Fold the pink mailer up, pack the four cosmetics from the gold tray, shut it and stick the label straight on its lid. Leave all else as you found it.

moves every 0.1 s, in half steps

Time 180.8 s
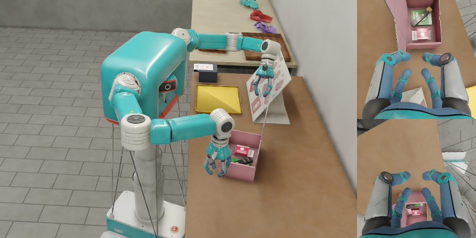C534 R543742521500600500462500593034t500476623i523500623m500523623r477500623e474684499 L603732645482582446414459468033t500523623i523500623m500477623r477500623e577708734

R496502500
R500502506502498498500
R503502514508496498500e504492502
R507502522512492497500
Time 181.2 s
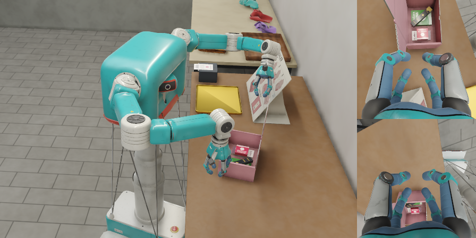C534 R543742523500600502461498592034t500476623i523500623m500523623r477500623e474683499 L603732645482582446414460468033t500523623i523500623m500477623r477500623e578708734

R510502531516488495500
R512502543522486493500
R515498549529484490500e504506500
R519494557533482486500e502502500
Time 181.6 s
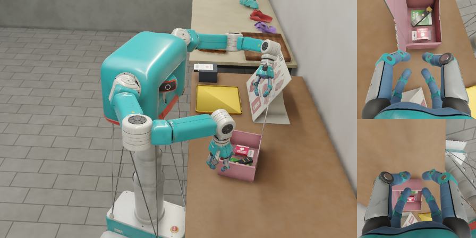C534 R546742532505598519451486586034t500476623i523500623m500523623r477500623e475684499 L603732645482582446414460468033t500523623i523500623m500477623r477500623e578708734

R523490563535482484500e508500502
R528482570539482480500e510504503
R532474572541482476500e506510500
R536466570544484472500e506510500
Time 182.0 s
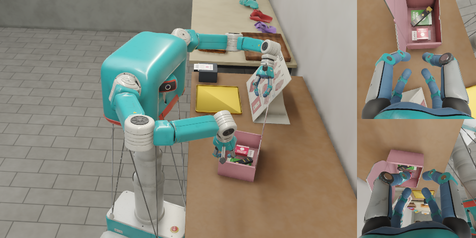C534 R553738547514587547437471572034t500476623i523500623m500523623r477500623e477685499 L603732645482582446414460468033t500523623i523500623m500477623r477500623e578708734

R542456568546488467500e506512500 L498502500
R549448563546494463500e506514500
R553438553546500461500e510512503
R558432541544506458500e508512502
